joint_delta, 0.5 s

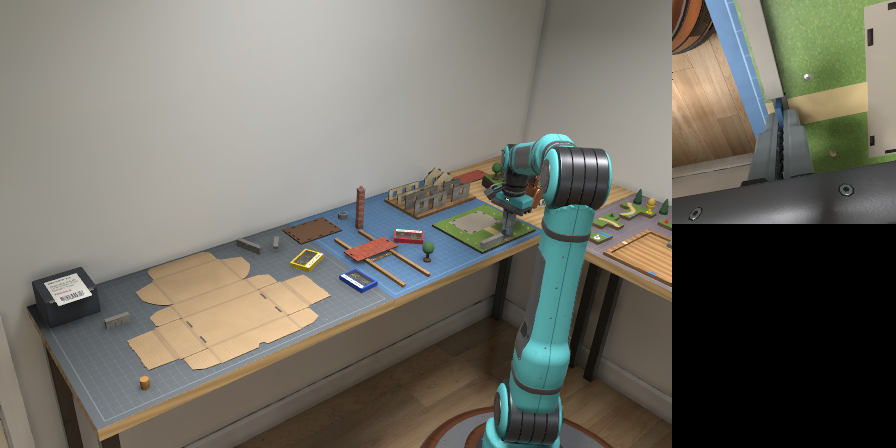R joints 43 -3 116 0 67 48, 460 -367 37, 0 0 -100, 100 -1 0, 3. Base. Camera -553 1078 942, 69 -55 -47, -61 -79 3

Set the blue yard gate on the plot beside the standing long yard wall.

R501501506500494499497 B500500500
